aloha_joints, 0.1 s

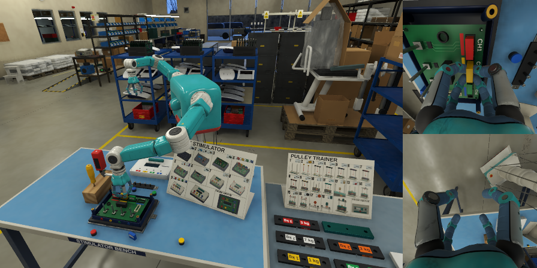R joints 94 92 -75 118 -67 94 129, 362 -362 323, -2 0 -100, -13 99 0, 61, tips 0 -37 123, 37 0 123, 0 37 123, -37 0 123. L joints 53 66 -61 77 -100 77 -54, 503 465 60, 2 6 -100, 25 -97 -5, 13, tips 0 13 121, 13 0 122, 0 -14 122, -14 0 122. Torso joints 557. Base. Camera 383 1369 800, -26 -85 -45, -95 31 -2
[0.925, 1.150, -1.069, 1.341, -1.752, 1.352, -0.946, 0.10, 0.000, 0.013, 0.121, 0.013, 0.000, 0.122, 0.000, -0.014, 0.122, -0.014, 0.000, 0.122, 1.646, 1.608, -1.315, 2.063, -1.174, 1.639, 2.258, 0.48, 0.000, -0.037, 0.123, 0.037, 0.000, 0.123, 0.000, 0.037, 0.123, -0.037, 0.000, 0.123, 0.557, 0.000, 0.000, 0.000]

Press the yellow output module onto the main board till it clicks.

[0.917, 1.138, -1.074, 1.325, -1.756, 1.342, -0.952, 0.00, 0.000, -0.014, 0.100, -0.025, 0.000, 0.084, 0.000, 0.025, 0.083, 0.026, 0.000, 0.081, 1.646, 1.604, -1.316, 2.060, -1.174, 1.640, 2.260, 0.48, 0.000, -0.037, 0.123, 0.038, 0.000, 0.124, 0.000, 0.037, 0.123, -0.038, 0.000, 0.123, 0.557, 0.000, 0.000, 0.000]
